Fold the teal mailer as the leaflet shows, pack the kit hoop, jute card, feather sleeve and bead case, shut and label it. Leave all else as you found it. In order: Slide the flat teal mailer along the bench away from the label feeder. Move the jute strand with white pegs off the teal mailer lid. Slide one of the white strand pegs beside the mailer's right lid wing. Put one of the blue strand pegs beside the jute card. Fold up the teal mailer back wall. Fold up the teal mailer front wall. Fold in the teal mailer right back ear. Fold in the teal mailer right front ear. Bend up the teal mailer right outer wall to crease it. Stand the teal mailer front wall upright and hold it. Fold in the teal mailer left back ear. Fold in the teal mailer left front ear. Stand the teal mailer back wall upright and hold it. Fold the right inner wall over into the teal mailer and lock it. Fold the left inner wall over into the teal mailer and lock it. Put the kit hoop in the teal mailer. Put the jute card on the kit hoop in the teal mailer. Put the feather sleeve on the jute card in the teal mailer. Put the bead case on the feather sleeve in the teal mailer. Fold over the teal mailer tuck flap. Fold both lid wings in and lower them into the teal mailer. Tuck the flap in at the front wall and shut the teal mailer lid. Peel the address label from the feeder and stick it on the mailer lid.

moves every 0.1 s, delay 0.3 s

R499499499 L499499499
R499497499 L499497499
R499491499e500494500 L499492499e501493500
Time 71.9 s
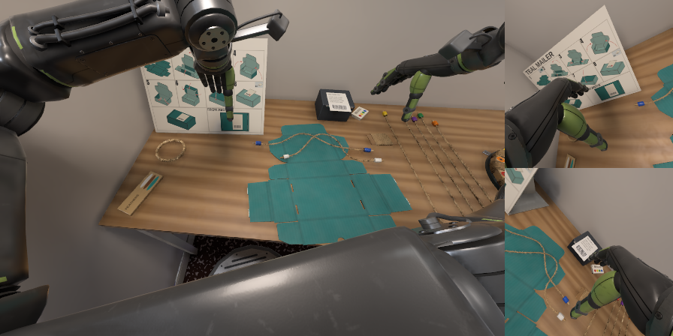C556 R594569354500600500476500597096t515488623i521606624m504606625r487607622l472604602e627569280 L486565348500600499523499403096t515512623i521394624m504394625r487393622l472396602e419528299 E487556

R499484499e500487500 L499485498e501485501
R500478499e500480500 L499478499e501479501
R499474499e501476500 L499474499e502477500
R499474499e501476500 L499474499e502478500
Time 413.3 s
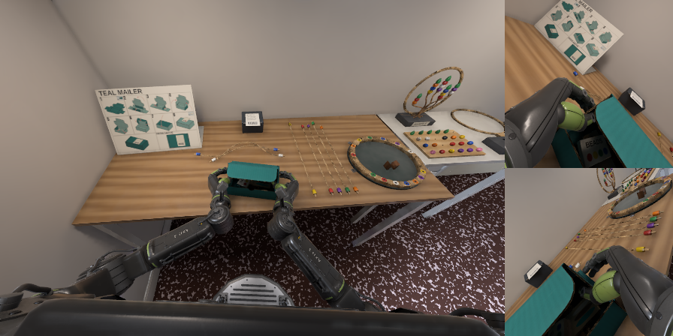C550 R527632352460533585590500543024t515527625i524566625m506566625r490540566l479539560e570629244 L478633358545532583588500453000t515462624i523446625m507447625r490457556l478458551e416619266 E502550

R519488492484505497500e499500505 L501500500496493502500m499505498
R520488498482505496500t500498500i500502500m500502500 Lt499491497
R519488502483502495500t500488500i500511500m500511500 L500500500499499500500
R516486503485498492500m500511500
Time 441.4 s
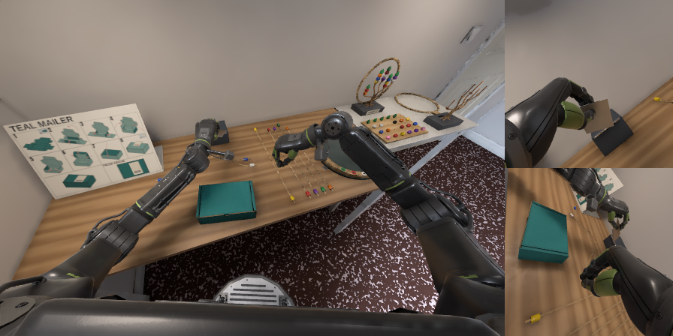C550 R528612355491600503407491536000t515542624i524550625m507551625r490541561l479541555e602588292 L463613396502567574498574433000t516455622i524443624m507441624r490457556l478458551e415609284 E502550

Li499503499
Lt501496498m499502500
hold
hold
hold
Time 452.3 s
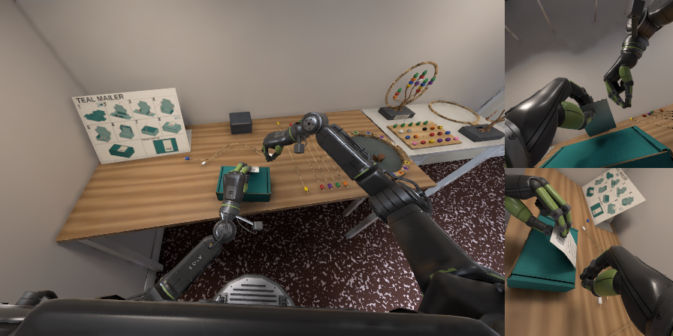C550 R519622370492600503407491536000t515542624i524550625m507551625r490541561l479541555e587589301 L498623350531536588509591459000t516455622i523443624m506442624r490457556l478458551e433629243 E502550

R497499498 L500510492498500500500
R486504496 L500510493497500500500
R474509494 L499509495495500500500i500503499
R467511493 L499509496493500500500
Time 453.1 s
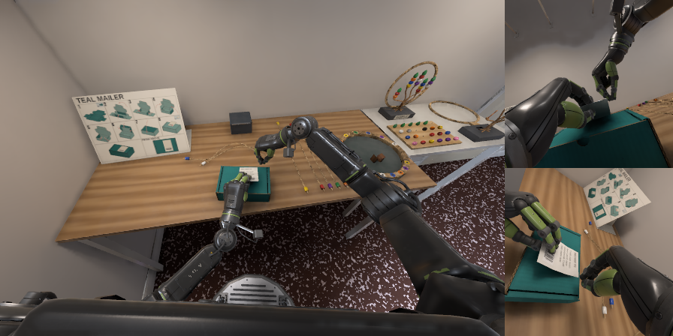C550 R508626368492600503407491536000t515542624i524550625m507551625r490541561l479541555e580591302 L498632346531544584509587451000t515454623i523443624m506442624r490457556l478458551e434629238 E502550

R494513496 L500499499
R499501488
R500490480
R501496484
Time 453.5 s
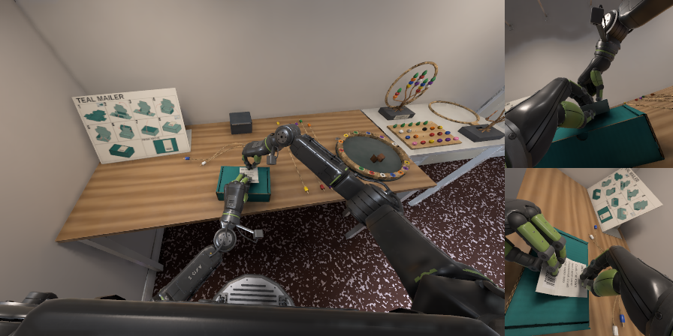C550 R500633366492600503407491535000t515542624i524550625m507551625r490541561l479541555e575594302 L498633346531547583509585449000t515455623i524443625m506442624r490457556l478458551e435629237 E502550

R501508492
R500509497
Lt501493498i499504499
Rt501508497i499496498m499496498 Lt501493497
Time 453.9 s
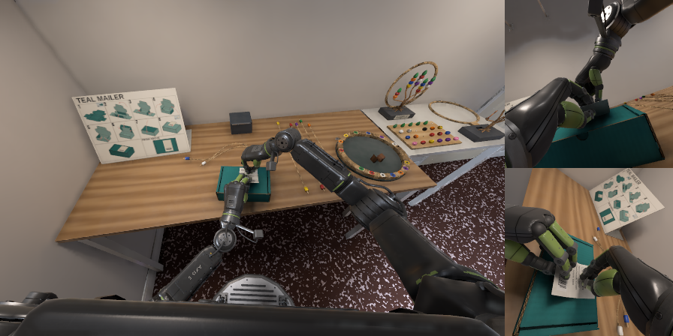C550 R500632361492600503407491535000t515542624i524550625m507551625r490541561l479541555e579596299 L498633346531547583509585449000t515455623i524443625m506442624r490457556l478458551e434629237 E502550

Rt501510496m499495497r500501498l500500498 Lm501502500
Rr500501497 Lt501495498i499504499m500501500
Rm500495498 L500496499t500498500i500501500
R501503499r500501497l500501498 L500493498t500501500i500499500m499498500
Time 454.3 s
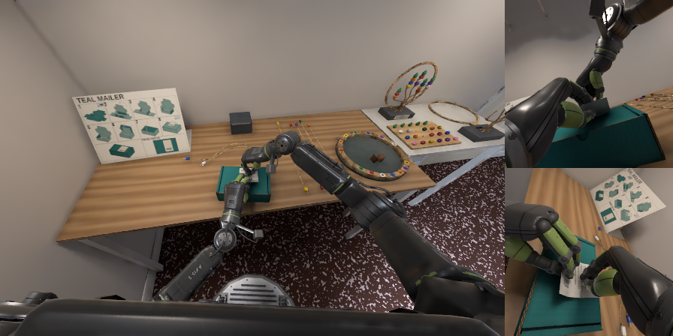C550 R499633361491600503407491535000t515542624i523550625m506551625r490541561l479541555e579596299 L498633346531547583509585449000t515455623i523443625m506442624r490457556l478458551e434629237 E502550

R501503499500500499500i499496499 L500494490t500503500i500496500m500496500
Rl500501498 L500497482t501504499i500494500m500494500
Rt501509497 L499499478t501513500i500493500m500493500r500502504l500501504
L499498477t501513500i500496500m500497501r500501503l500501503
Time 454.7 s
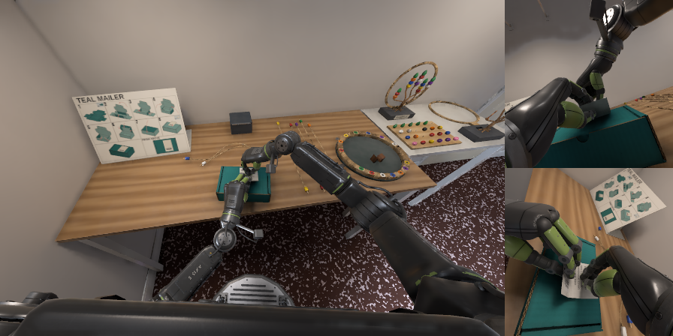C550 R499633360491600503407491535000t515543624i523549625m506550625r490543557l478541552e578596299 L498632345531547583510585449000t515458624i523443625m506442624r490457556l478458551e435629236 E502550

L500498477t501512500r500502507l501502506
Rt500506498m499496498l501500501 L499498477t501508500m501500501r500500504l500501503
Rr500500501 L499497476t501502500r500500504l500500503
Rt500507498i499496498r500499501l501499502 L499497476r500500502l500500502
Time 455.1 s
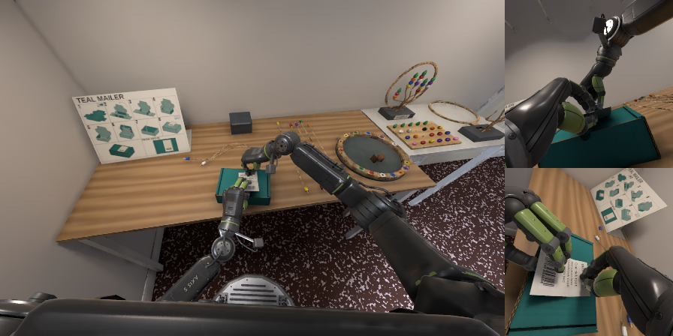C550 R499634360492600503407491535000t515543624i524550626m507550625r490543556l478542551e578596299 L497631338531546583509585449018t515469624i523436625m506435625r490458559l478459554e432628231 E502550

Rt501508497m500496498l500499501 L500498477t500498500r500500502
Rt501509497i498495498r500500499l500500499 L500498479t499497500
L500498487t499497500r500500501l501500501
Lt499497500r500501501
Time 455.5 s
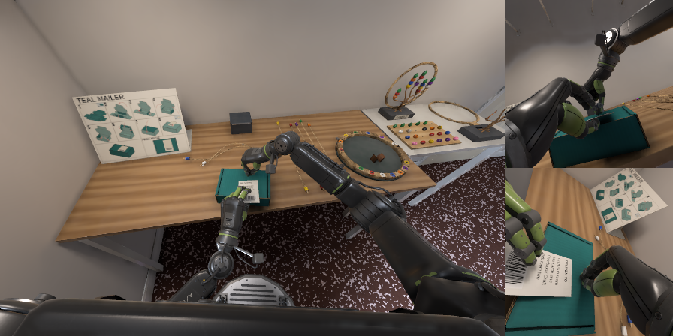C550 R499634361492600503407491535000t515543624i524550625m506550625r490542557l479541552e578596300 L497630327531546583509585449024t516475624i523436625m507436625r490459564l478460558e429625223 E502550

Rr500501499 L500499500
Lr500501501
Lt500499501
hold
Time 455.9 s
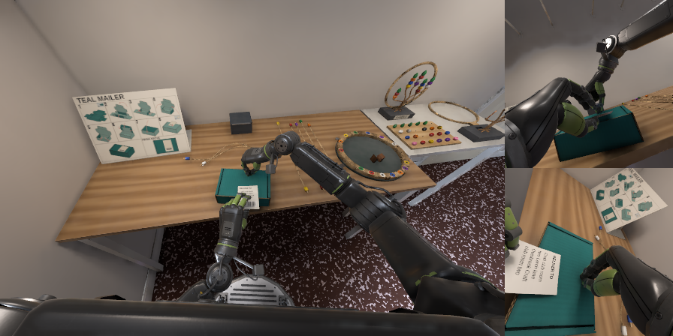C550 R499634361492600503407491535000t515544624i524551625m506550625r490543556l478541551e578596300 L497630322531546583509585449021t515472624i523436625m507436625r490459565l479461559e428625221 E502550

L500500500
Lt500499500
hold
hold
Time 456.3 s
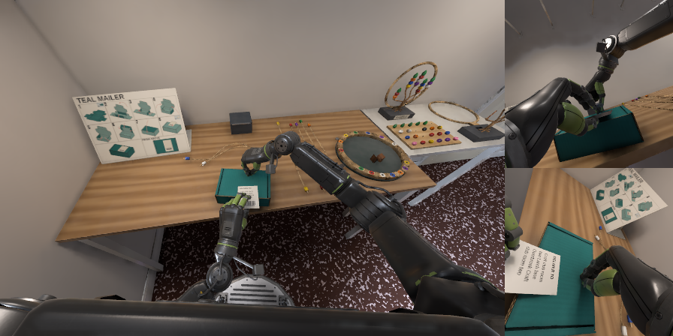C550 R499634361492600503407491535000t515543624i523551625m506550625r490543556l478541551e578596300 L497630323531546583509585449020t515471625i523436625m507436625r490460566l479461559e428625221 E502550

Lt500493500i500504501m500505500
hold
Lt500493500i500505500m500506500
Lt500493499i500507499m500506499
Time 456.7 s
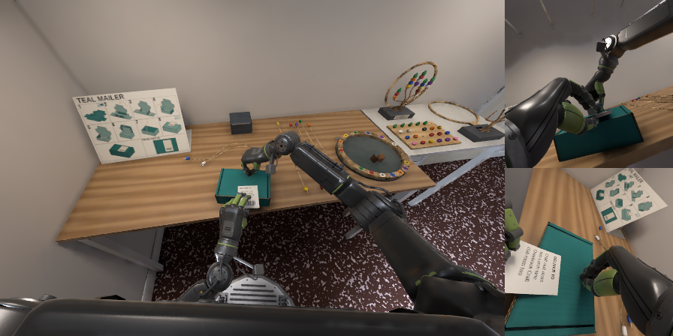C550 R499634361492600503407491535000t515543624i523551625m506550625r490543556l478541551e578596300 L497630323531546583509585449019t515470625i523436625m507436625r490460566l479461559e428625221 E502550

Lt500494500i500507500m500506500
Lt500494500m500505500
Li500506500m500505500
Lt500496498i500502499m499501499
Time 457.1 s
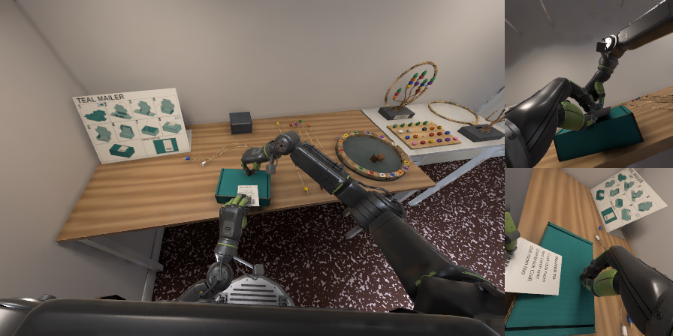C550 R499634361492600503407491535000t515543624i523551625m506550625r490543556l478541551e578596300 L497630323531546583509585449003t515461625i523443625m507443625r490460566l479461559e428625221 E502550

Lt501492497i499504498m499503498r500499498l500500499
Lt501489496r500500497l500500497
Li499504498m500505498
Lr500500497
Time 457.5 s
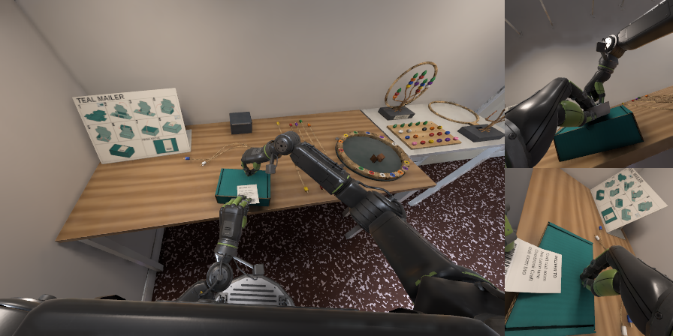C550 R499634361492600503407491535000t515543624i523551625m506550625r490543556l478541551e578596300 L497630323531546583509585449000t515459625i524447626m506446626r490460566l479461559e428625221 E502550

Lr500500497l501499498
Ll501499498
Lr500500497l501499498
R501495499 L500495501501501500500l500500498
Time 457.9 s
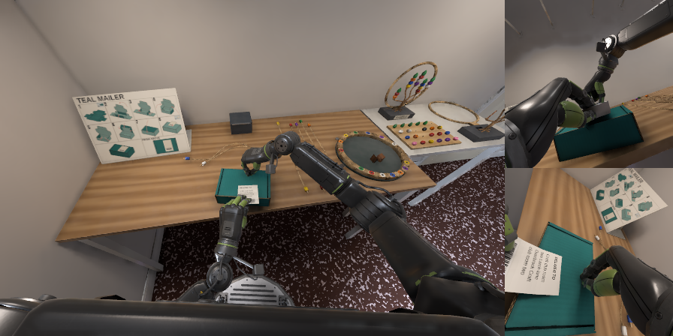C550 R499634361492600503407491535000t515543624i523551625m506550625r490543556l478541551e578596300 L497630323531546583509585449000t515458625i524446625m507446625r490460562l479460556e428625221 E502550

R502485499 L500487504503502500500
R507477501t501508497i499495498 L500480507504502500500r500499497l500500498
R518479501500501500500 L500478508505502500500
R527485501500502500500 L500480512505503500500
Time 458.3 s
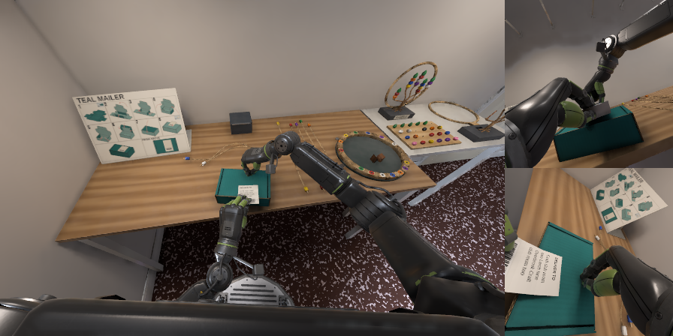C550 R500633360492600503407492535000t515543624i523550625m506550625r490543556l478541551e579596300 L497629323532546583509586450000t515458625i524446625m507446625r490460559l479459553e427625222 E502550

R531489501t501509497 L501483518504503499500r499499499l500499499
R533491502500501500500 L501489524503502499500
R533493502500501500500 L501495529503501500500
R525494501500501500500t500503499i499498499m500498499e517494495 L500498531503501500500r500498499
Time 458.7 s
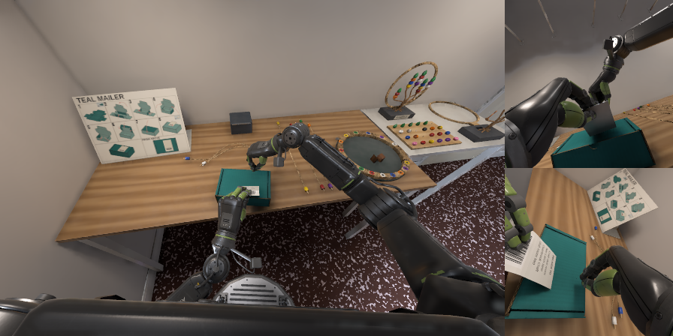C550 R508625361492600503407491537000t515543624i524550625m506550625r490543556l478541551e586593299 L497620328535540585507589455000t515458625i524446625m507446625r490459557l479459552e426626227 E502550

R512497500r500499502l501500502 L500498531502501500500
Rr500499503l501499503 L499498523
Rt501503498m499499499r500499503 L499499510
Rr500499502l500499502
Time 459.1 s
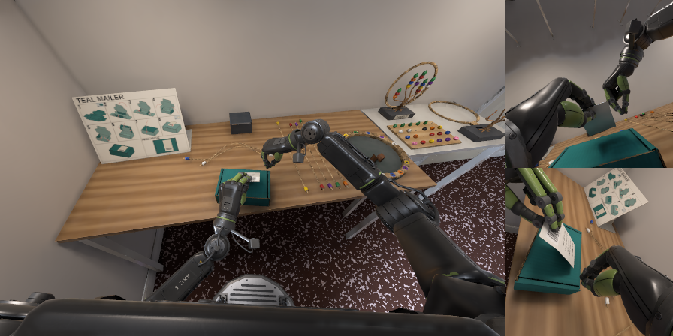C550 R520623362492600503408491538000t515543624i524550625m506550625r490543556l478542551e593591296 L498618341537536586507591459000t515458625i524446625m507446625r490457556l478458551e428627239 E502550

Rt501503499 L500499498
hold
Ri500498500r500500501
hold
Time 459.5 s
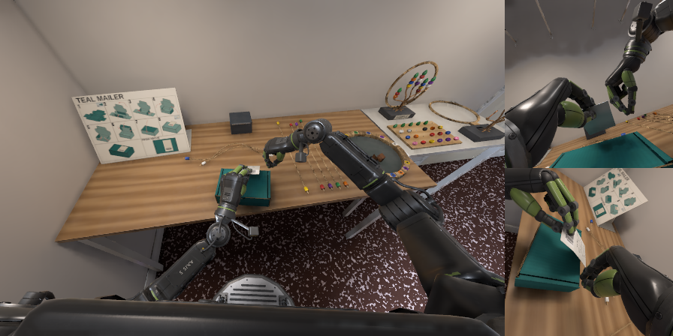C550 R520623362492600503408491538000t515542623i524550625m506550625r490542560l479540554e593591296 L498618346537536586507591459000t515458625i524446625m507446625r490457556l478458551e428628241 E502550

hold
R499498499i499498499m500498500
Rt500504499i499498499
hold
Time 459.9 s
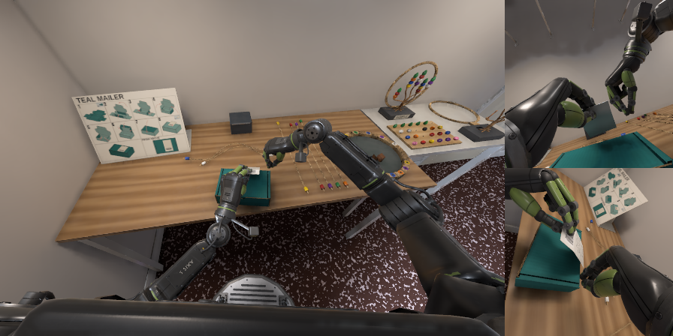C550 R520623362492600503408491538000t515542624i524550626m506550625r490542560l478540554e593591296 L498618346537536586507591459000t515458625i524446625m507446625r490457556l478458551e428628241 E502550

hold
L500505497501500502500
L501510494501500504500
L501511495500499504500
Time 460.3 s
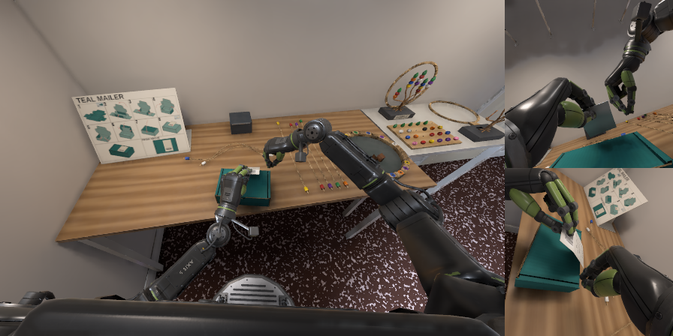C550 R520622362492600503408491538000t515542624i524550626m506550626r490542561l478540554e593591297 L498618346537536586507591459000t515458625i524446625m507446625r490457556l478458551e428628241 E502550

L500510496
L500509495497500501500
L500508494494500501500
L500508493492500500500
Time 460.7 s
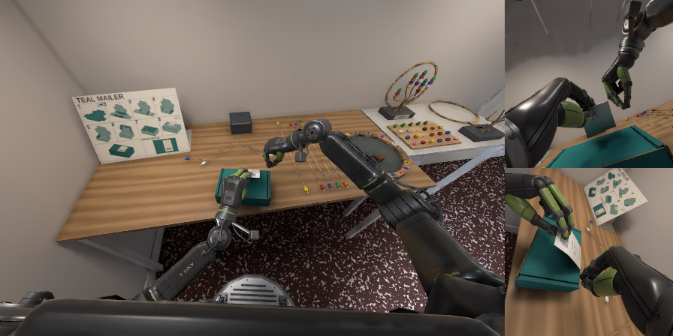C550 R520622362492600503408491538000t515542624i524550626m506550626r490542561l478540554e593591296 L498622344535537586503591459000t515458625i524446625m507446625r490457556l478458551e427627240 E502550

R498500499 L499509493490500500500
R488503499 L499508495487500501500
R476506499 L499506497485500501500t502491497m499505497
R469507498 L499506498483500501500
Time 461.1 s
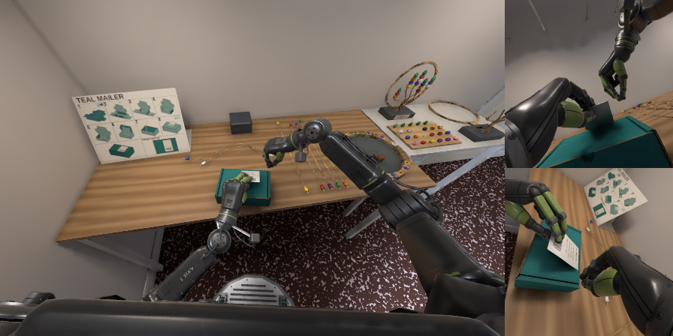C550 R520622362492600503408491538000t515542624i524550626m506550626r490542561l478540554e593591297 L498627342534546582503587451000t515458625i524446625m507446625r490457556l478458551e431628234 E502550

R468507498 L499508500482500501500
R468508498 L500509501481500502500
R470507498 L501508501481501502500
R481504498 L501504499488501501500
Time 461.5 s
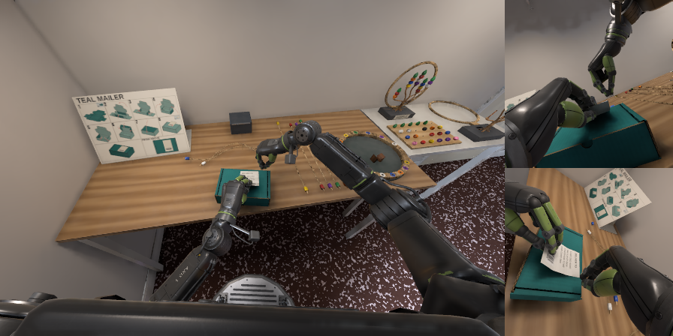C550 R510625362492600503408491538000t515542624i524550626m506550626r490542561l478540554e585593299 L497631341534563570502573432000t515458625i524446625m506446625r490457556l478458551e429628237 E502550

R493501499 L501501498
L501500498499500500500
hold
hold
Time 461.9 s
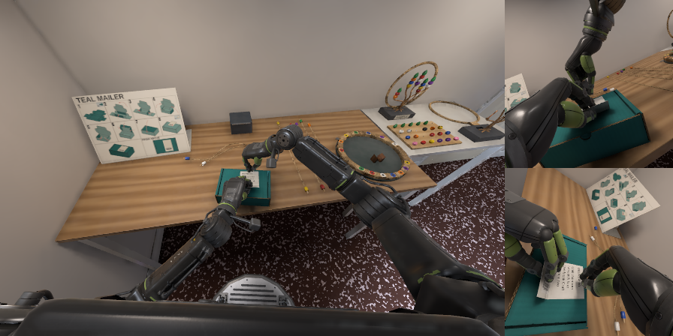C550 R500628361492600503408492538000t515542624i524550626m506550626r490542561l478540554e580594300 L498634340533577555501558419000t515458625i524446625m506446625r490457556l478458551e426627244 E502550

hold
hold
hold
hold
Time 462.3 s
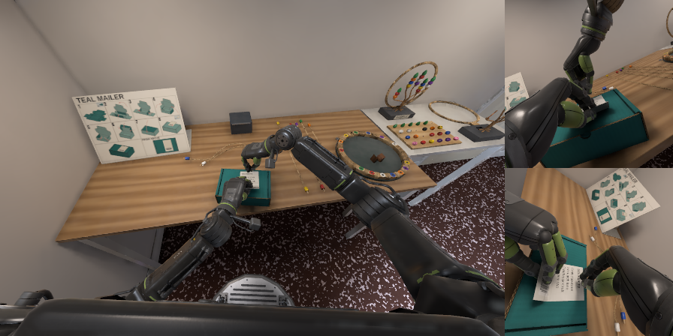C550 R500628361492600503408491538000t515542624i524550626m506550626r490542561l478540554e579594301 L498634340533577554501557418000t515458625i524446625m506446625r490457556l478458551e426627245 E502550

hold
hold
hold
hold
hold
hold
hold
hold
hold
hold
Lt500491497
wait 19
R500505499
R500511499
R501514499
R501513499
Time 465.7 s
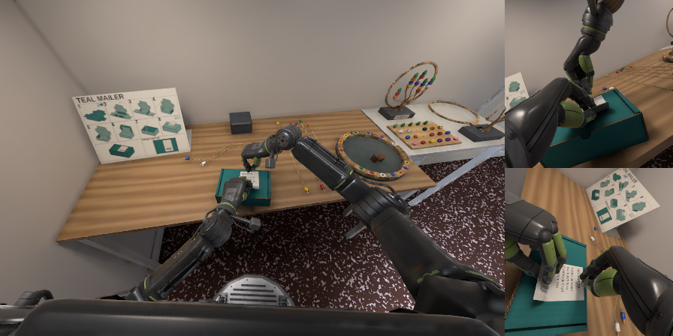C550 R500628362492600503408491538000t515542624i524550626m506550626r490542561l478540554e579594301 L498634340533577554501557418000t515458625i524446625m506446625r490457556l478458551e426627245 E502550

R500508499
R500504499t501505498i499497498m500497498l501500501
Rt501510497i498495498m500496497r500500499l500500499
R500503498r500500497l500501498
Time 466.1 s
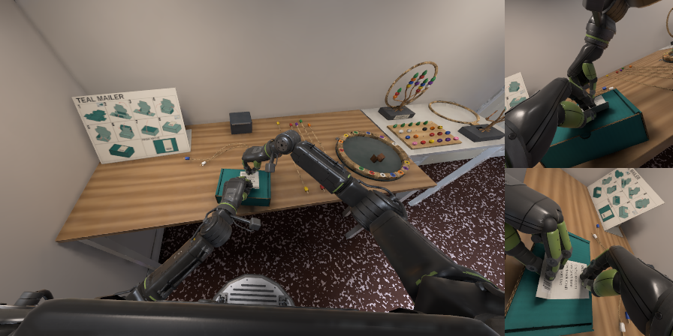C550 R500633362492600503408491538000t515542624i524550626m506550625r490542561l478540554e579596300 L498634340533577554501557418000t515458625i524446625m506446625r490457556l478458551e426627245 E502550

R499497493t501509497m500496498
R499492487r500501497l500501498
R499492483l500501498
R500498481r499501498
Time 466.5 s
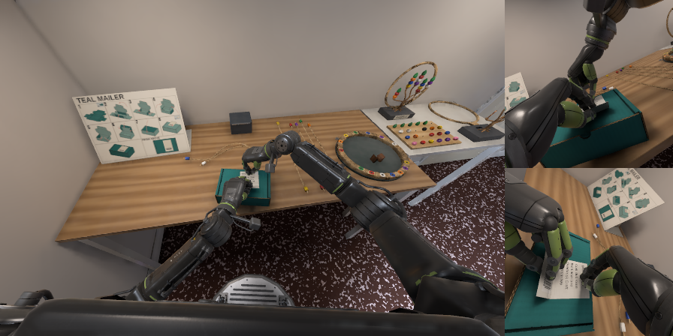C550 R500634361492600503408491538000t515544624i523551625m506550625r490542559l478541553e579596299 L498634341533577554501557418000t515458625i524446625m506446625r490457556l478458551e426627245 E502550

R500506486
R500509494
R499506498t500502499i500497499m500498499
Rt500504499r500500502l501499502
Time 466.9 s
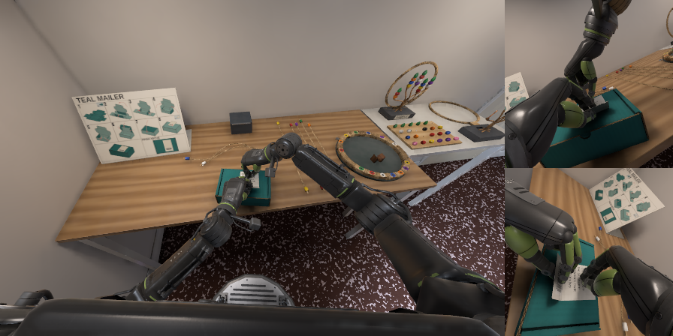C550 R500632355492600503408491538000t515544624i523551625m506550625r490543557l478542551e582597297 L498634340533577554501557418000t515458625i524446625m506446625r490457556l478458551e426627245 E502550

Rt501509497i499495498m500496498
Rt501509497r500500501l501500501
Rr500500499l500501499
hold
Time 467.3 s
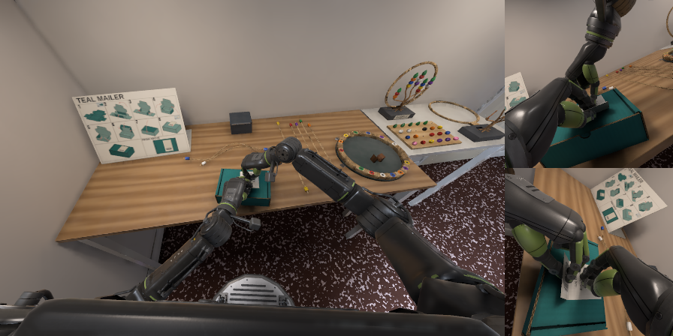C550 R500634354492600504408491538000t515543624i524551626m506550625r490542557l478541552e582599296 L498635340533577554501557418000t514458625i524446625m506446625r490457556l478458551e426627245 E502550

Lt501493498i499503499m500503499
Rr500501499 L500498500t500498500i500501500m500501500
L500497502t500501500i500499500m500499500
L500496503t500503500i500497500m500497500
L500497503t500505500i500495500m500494500
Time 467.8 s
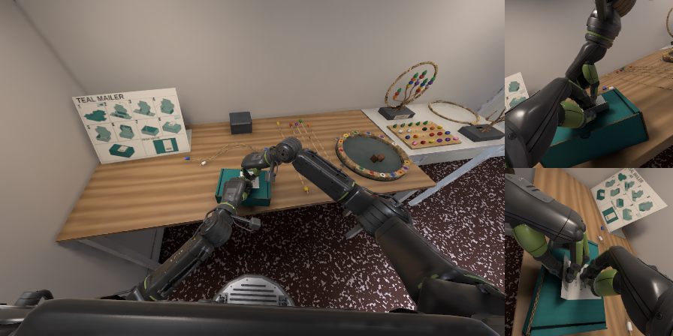C550 R500634354492600503408491538000t515543624i524550625m506550625r490543557l478542551e582599296 L498634341533577554501557418000t514458625i523446625m506446625r490457556l478458551e426627245 E502550

Lt501509499i500493500m500494500r500502504l500501501
Lt501510499i500495500l501502505
Lt501508499r500502507l500501504
Lt501505499r500500504l500501503
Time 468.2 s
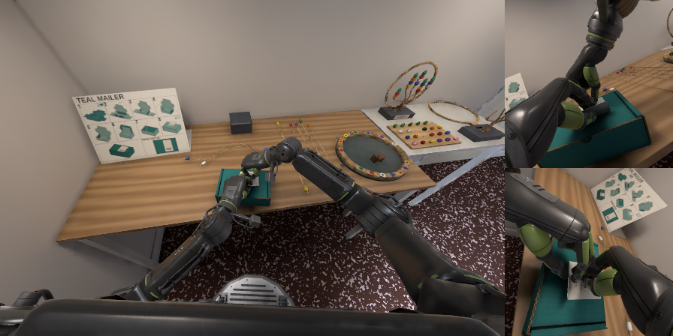C550 R500634354492600503408491538000t515543624i524550625m506550625r490543556l478542551e582599296 L498633342533577554501557418007t514463625i524441625m506441625r490457556l478459551e426627247 E502550

Lr500500502l500500502
Lt501501500r500500502
L500496497t501500500r500500502l500500502
L500494495t501499500r500500502
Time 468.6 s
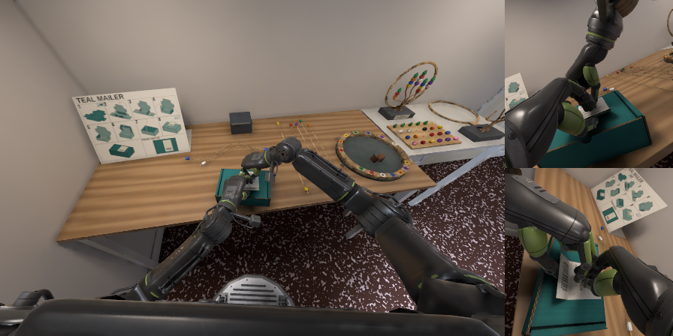C550 R500634354492600503408491538000t515544624i524550625m506550625r490543556l478542551e582599296 L498634342533577554501557418017t514471624i523439625m506439625r490459562l478460556e426627246 E502550

L500493494t502498500r500500502l500500502
L500493494t502497500
L500494496t502496500r500501501l501500501
Lt502495500
